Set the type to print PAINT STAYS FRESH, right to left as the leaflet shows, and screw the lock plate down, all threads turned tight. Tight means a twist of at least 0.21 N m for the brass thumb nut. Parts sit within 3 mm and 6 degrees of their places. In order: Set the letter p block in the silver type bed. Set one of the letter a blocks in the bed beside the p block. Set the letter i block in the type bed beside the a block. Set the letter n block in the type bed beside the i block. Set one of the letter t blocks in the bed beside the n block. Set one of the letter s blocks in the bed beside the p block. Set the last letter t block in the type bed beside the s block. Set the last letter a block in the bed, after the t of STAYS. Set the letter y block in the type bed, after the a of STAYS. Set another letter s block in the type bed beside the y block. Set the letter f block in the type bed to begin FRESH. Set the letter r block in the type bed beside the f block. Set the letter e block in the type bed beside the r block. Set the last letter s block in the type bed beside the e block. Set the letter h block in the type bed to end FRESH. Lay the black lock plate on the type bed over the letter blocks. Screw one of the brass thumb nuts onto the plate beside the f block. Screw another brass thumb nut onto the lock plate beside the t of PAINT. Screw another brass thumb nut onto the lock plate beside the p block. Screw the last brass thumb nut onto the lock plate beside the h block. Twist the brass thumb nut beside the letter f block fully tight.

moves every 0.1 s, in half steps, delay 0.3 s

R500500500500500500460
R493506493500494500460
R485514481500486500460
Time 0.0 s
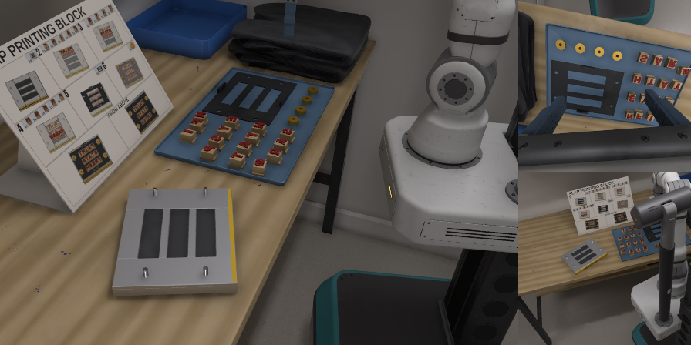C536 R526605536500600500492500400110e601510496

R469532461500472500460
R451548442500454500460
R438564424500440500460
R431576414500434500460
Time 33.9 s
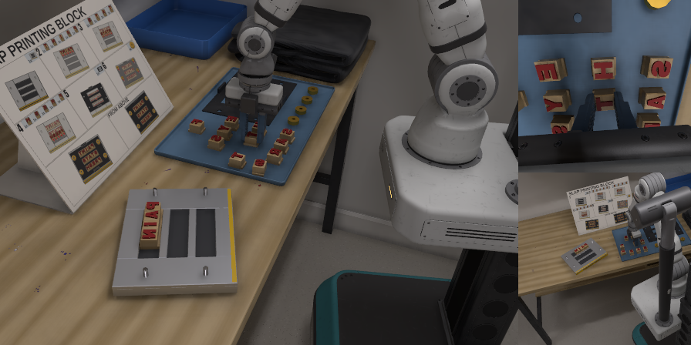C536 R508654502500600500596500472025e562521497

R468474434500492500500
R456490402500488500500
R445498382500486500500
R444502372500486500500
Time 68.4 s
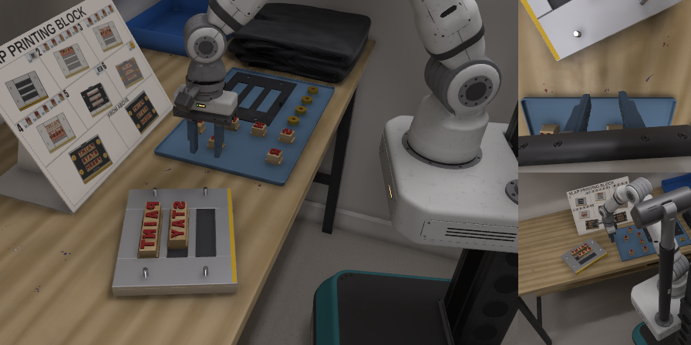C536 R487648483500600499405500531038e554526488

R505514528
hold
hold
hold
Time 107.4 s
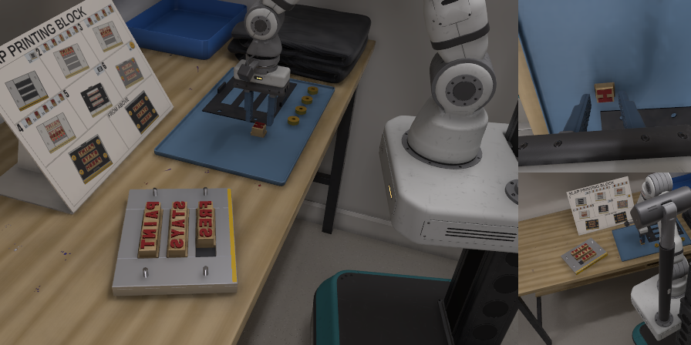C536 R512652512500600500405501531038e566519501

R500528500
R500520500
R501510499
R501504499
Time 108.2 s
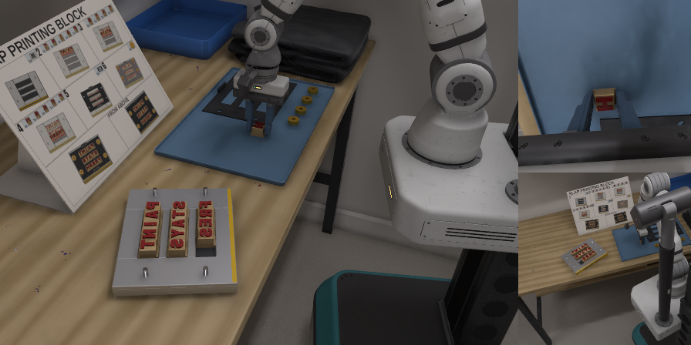C536 R512657512501600500405501531032e562522502

hold
hold
hold
R500482500
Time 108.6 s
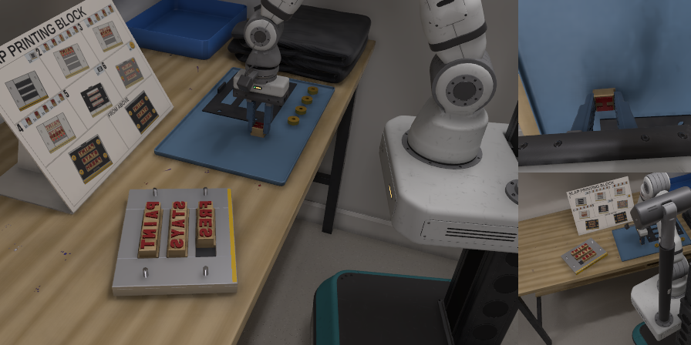C536 R512657512501600500405501531025e562522502

R500464500
R499446496
R496442487500498500500
R489456459500494500500
R484476427500492500500
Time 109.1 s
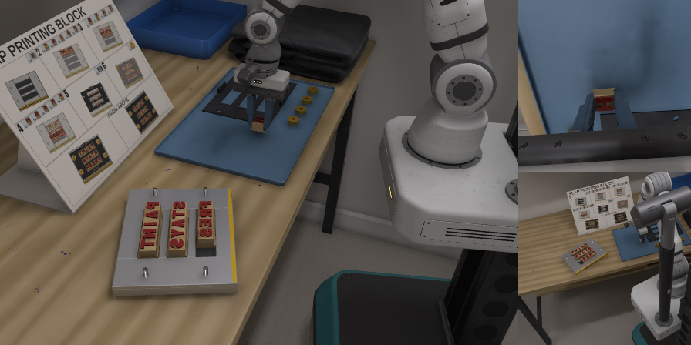C536 R512649512500600500405500531025e567519500

R476492394500488500500
R471498372500486500500
R468500360499484501500
R467500359499484501500
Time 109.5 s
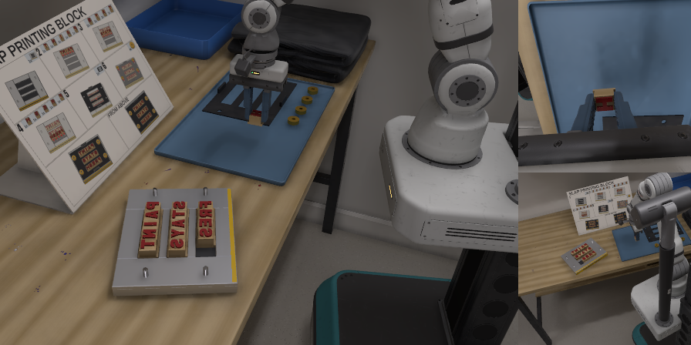C536 R509645498500600500403500526025e570517494

R468500360497484500500
R470502359497484500500
R467502359499484501500
R467500359499484501500
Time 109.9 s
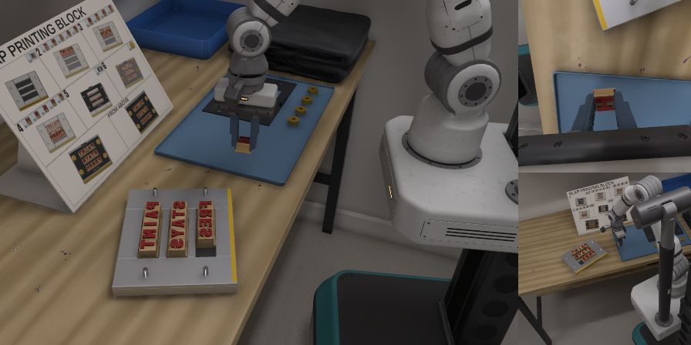C536 R503645470500600501401500515025e565520483

R467500359497484500500
R468502360497484500500
R470504364500484500500
R472506376500486500500
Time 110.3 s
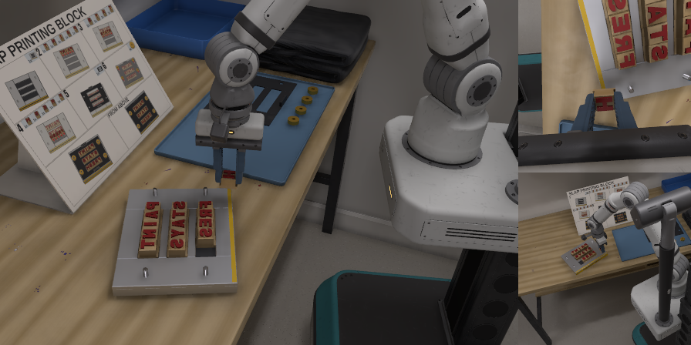C536 R496644441500600500400500503025e560525470

R477506407499488501500
R485506443497492500500
R494502473
hold
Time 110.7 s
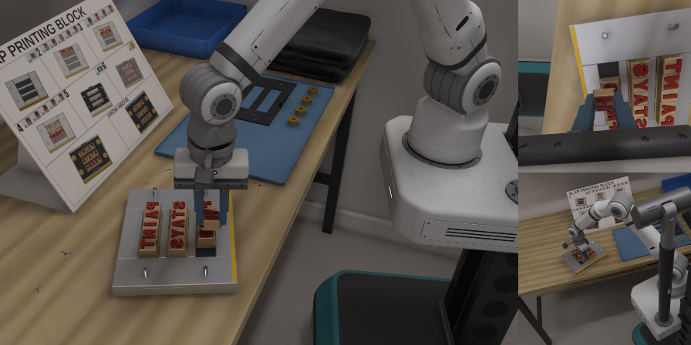C536 R491645416500600501400500493025e554533457

hold
hold
hold
R499508501
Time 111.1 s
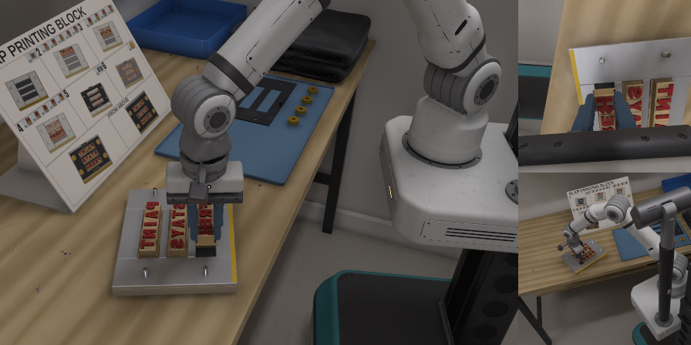C536 R490646412500600500400500492025e553535455

R499516501
R501524501
R501524501
R501522501
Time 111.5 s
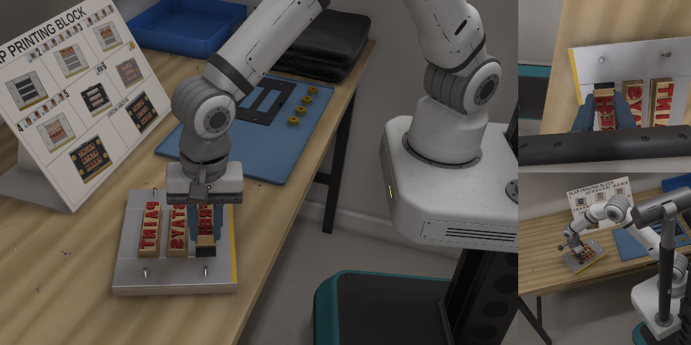C536 R490647413500600500400500492025e552535455

R500520500
R500516500
R500510500
R500504500
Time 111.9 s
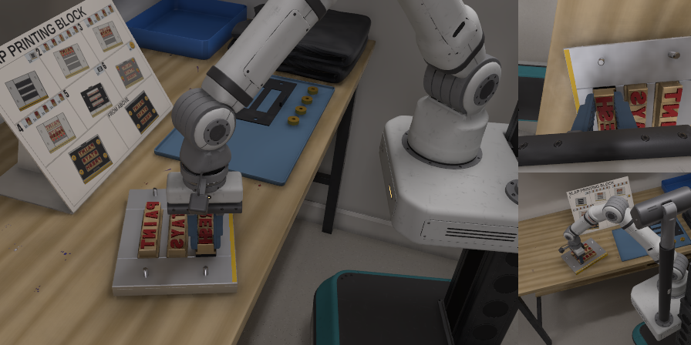C536 R490653413500600500400500492025e551537454

hold
hold
R500500500501500501510
hold
R500500500500500500500
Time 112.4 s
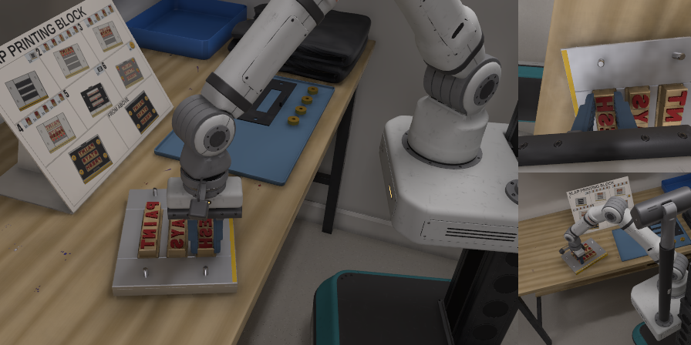C536 R490653413500600500400500492025e550538453

hold
hold
hold
R500486500
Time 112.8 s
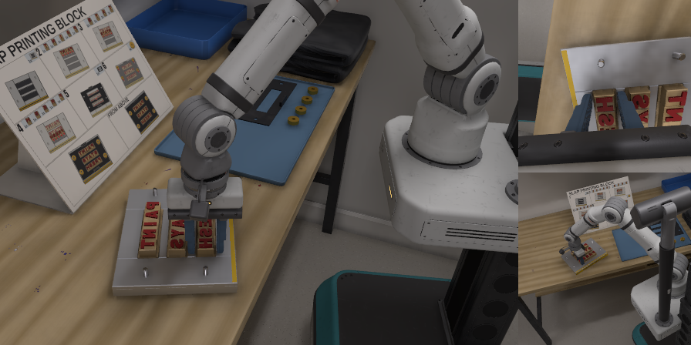C536 R490653413500600500400500492035e550538453

R500472503
R504466516
R511472536500502500481
R520484569500506500500
R529492596500510500500
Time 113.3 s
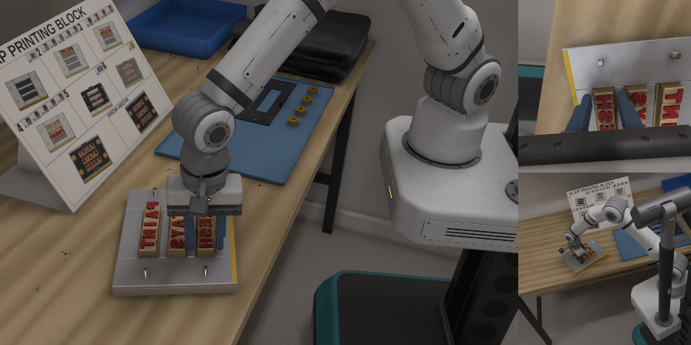C536 R490650413500600500400500492035e552535455

R532498617500512500500
R535498623501512499500
R535500626501510499500
R535500626500510500500
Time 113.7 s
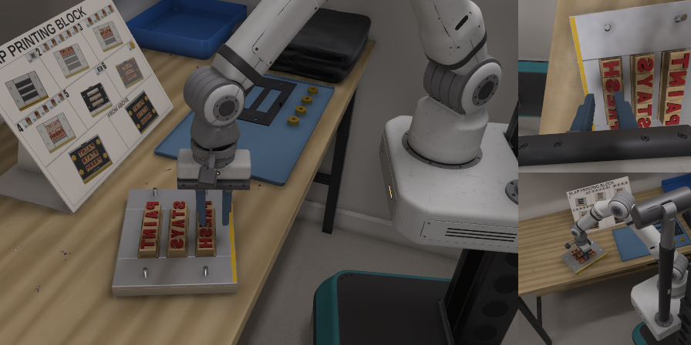C536 R495647432500600500400500498016e557528465

R536498627500512500500
R536498627501512499500
R535498626501512499500
R533500627503512500500
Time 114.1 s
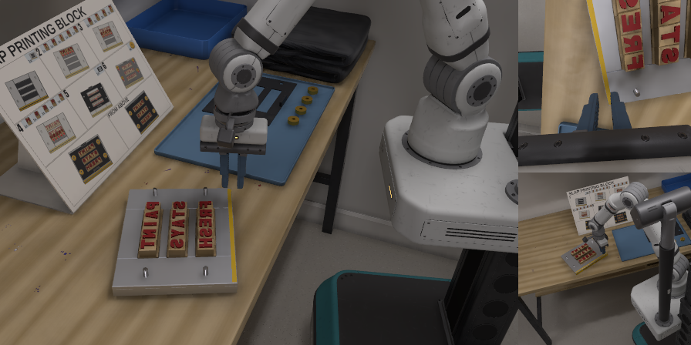C536 R501647455500600499400500504016e563522478

R536500627503510500500
R536500627501510499500
R533498627500512500500
R533498627500512500500
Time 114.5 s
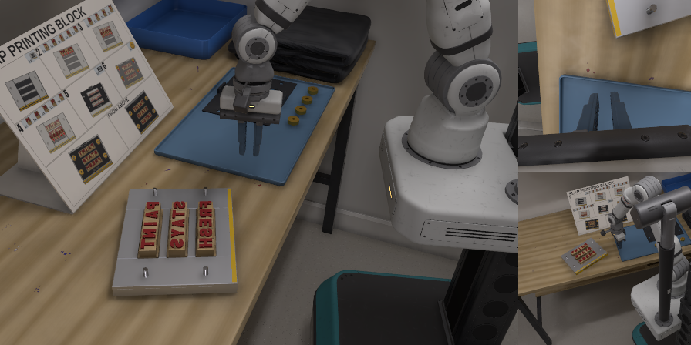C536 R510647484500600500401500514016e569518489

R533498627503510500500
R535500629503510500500
R535500629501512499500
R535502629501512499500
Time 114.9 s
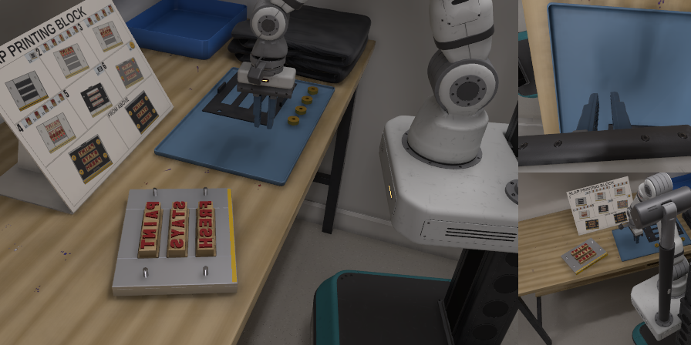C536 R517647510500600499402500522016e573516499

R532514623501510499500
R530526611503510500500
R522532586503508500500
R514530556
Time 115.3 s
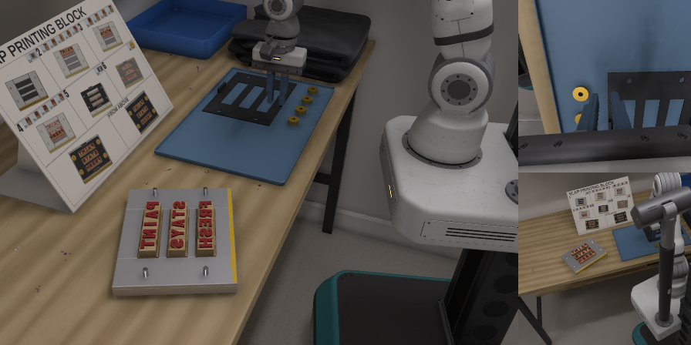C536 R524648536500600499404500529016e574517509

R506520527501502499500
hold
hold
hold
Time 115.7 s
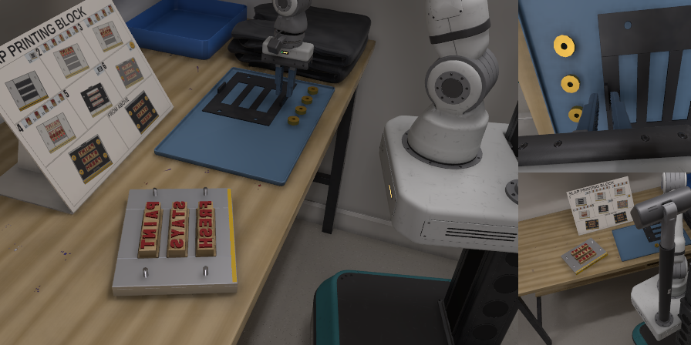C536 R527653548500600499406500533016e571520517

hold
hold
R497512500
R497524500
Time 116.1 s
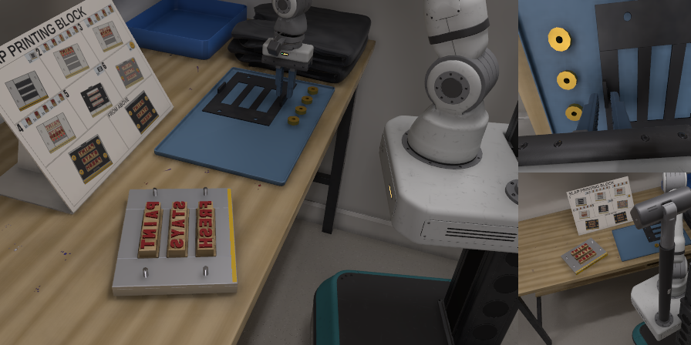C536 R527654549500600500406500533016e571520517

R499526501
R500518500
R501510499
hold
hold
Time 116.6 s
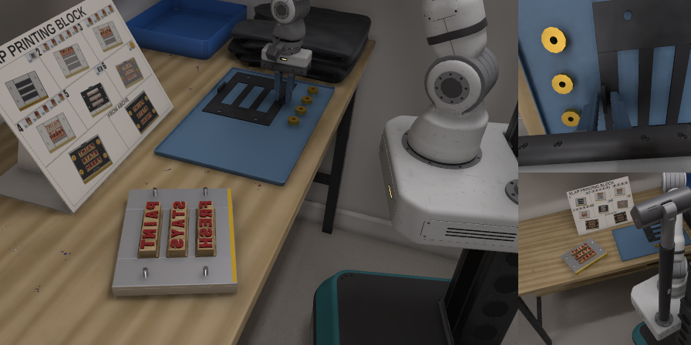C536 R527658549500600500406500533016e568522520

R500498500500500500484
hold
hold
hold
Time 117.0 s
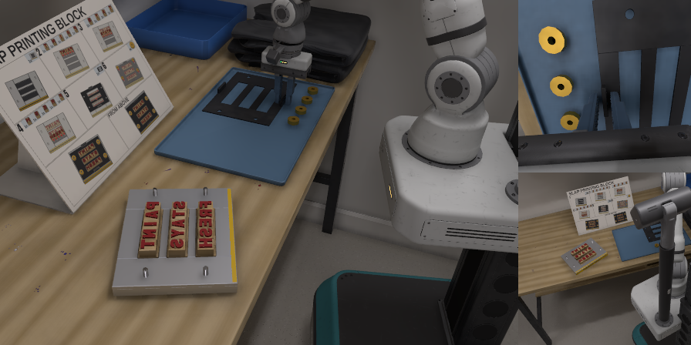C536 R527659549500600500406500533016e568523520

hold
hold
hold
hold
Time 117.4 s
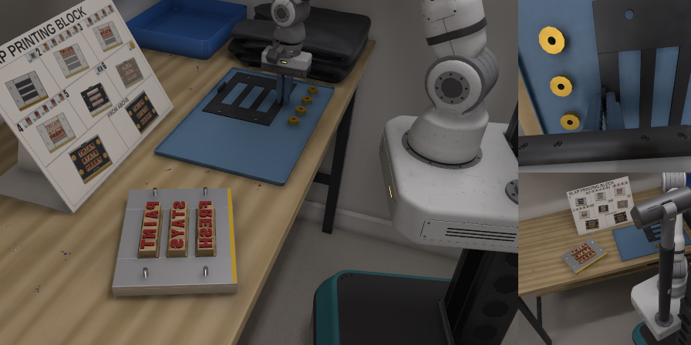C536 R527659549500600500406500533005e568523520

R500482500
R500462500
R499442501
R499434499
R496444487501498501500
R493464471
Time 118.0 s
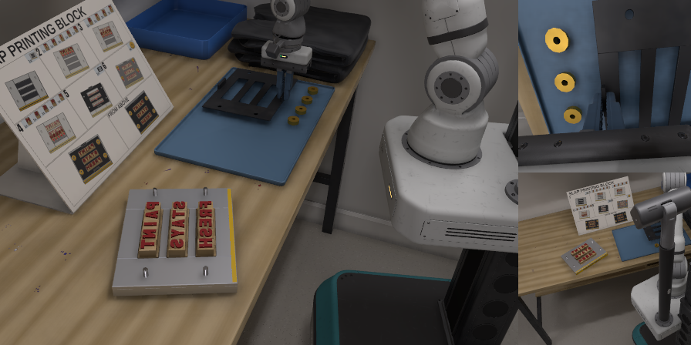C536 R527651549501600500406501533005e572520517

R486484444500494500500
R480494420499492501500
R477498404500490503500
R474498399500490503500
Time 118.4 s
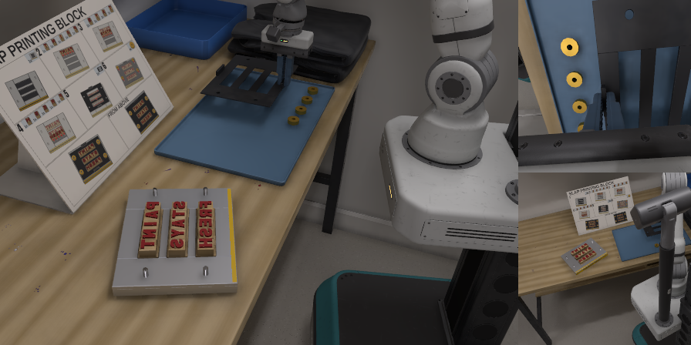C536 R525644543501600500405501532005e577517511

R474498396499490501500
R474498396499490501500
R476500394500490503500
R474500393500490503500
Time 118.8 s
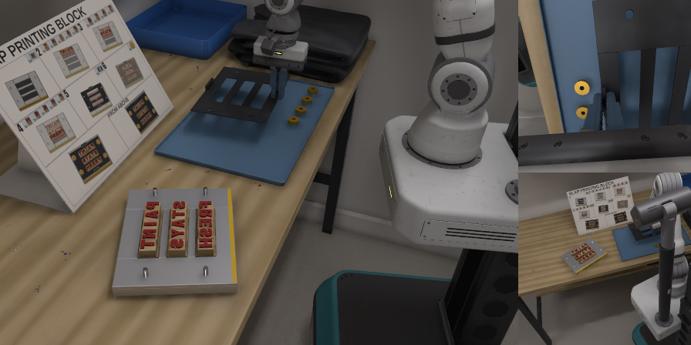C536 R520644520501600500403501524005e577515502

R473498394499490501500
R471498396499490501500
R474500396499490501500
R476500394499490501500
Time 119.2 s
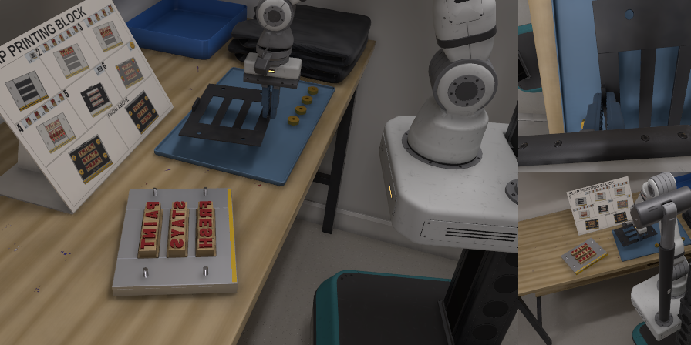C536 R515644498501600500401501517005e575515495

R473498394499490501500
R473498394500490503500
R473500394500490503500
R473500394497490503500
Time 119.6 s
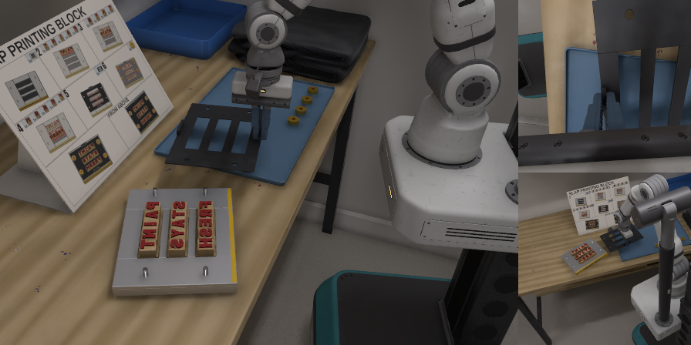C536 R511644479501600500401501510005e571517487

R473500394497490503500
R473498394499490501500
R473498394499490501500
R474500396499490501500
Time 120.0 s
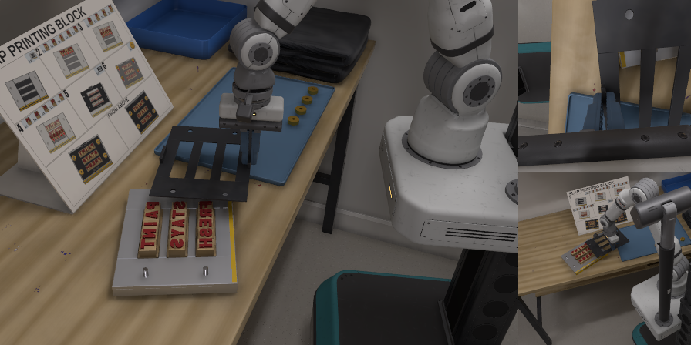C536 R506644458500600500400500503005e567520478

R475506400500490503500
R478510409500490503500
R483512431
R489512459499496501500
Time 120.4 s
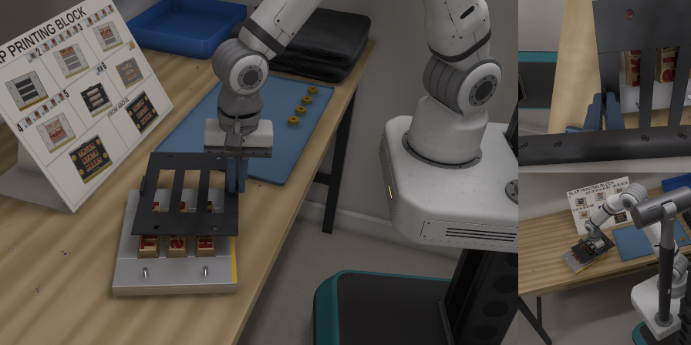C536 R500645434500600501400500495005e562525468

R494506481
hold
R500498500
hold
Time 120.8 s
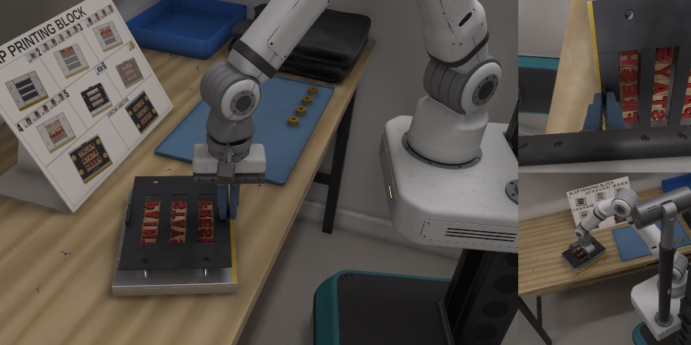C536 R498647426500600500400500492005e558528462

hold
R500498500
R500500500500500503500
R500504500
R500508500500500503500
R500510500
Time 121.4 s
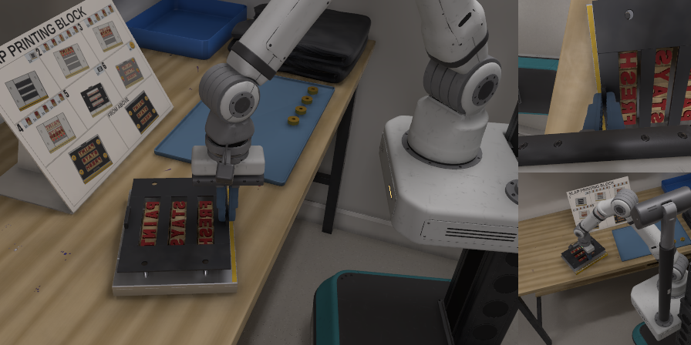C536 R498647426500600500400500492005e558528462

R500508500
R500508500
R500510500
R500512500
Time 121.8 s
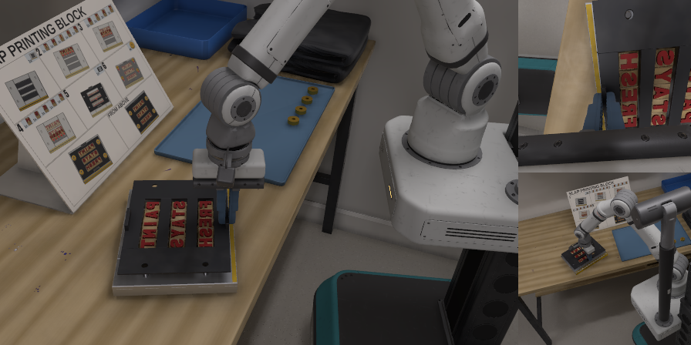C536 R498650426499600500400499492005e557529461

R500512500
R500510500
R500508500
R500506500
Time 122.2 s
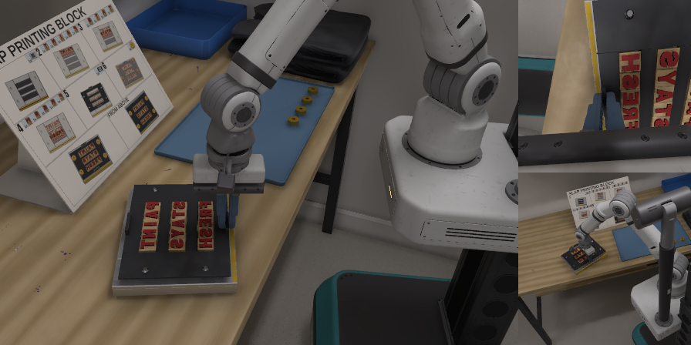C536 R498652426499600500400499492005e556530460

hold
R500502500
hold
hold
